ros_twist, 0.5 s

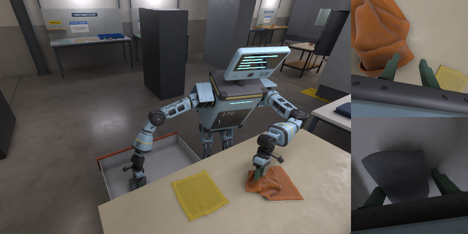R 220 -748 645, 5 -12 -99, -96 -27 -1, 90. L 562 -70 929, 30 -15 -94, 41 -87 27, 44. Base. Camera 1110 -700 1756, -81 21 -54, 23 97 2

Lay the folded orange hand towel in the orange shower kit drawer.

right_twist: {linear: {x: 0.000, y: 0.026, z: 0.145}, angular: {x: 0.00, y: 0.02, z: 0.02}}
right_gripper: {position: 0.090}
left_twist: {linear: {x: 0.131, y: 0.154, z: 0.065}, angular: {x: 0.38, y: -0.02, z: -0.56}}
left_gripper: {position: 0.044}
cmd_vel: {linear: {x: 0.000, y: 0.000}, angular: {z: 0.000}}
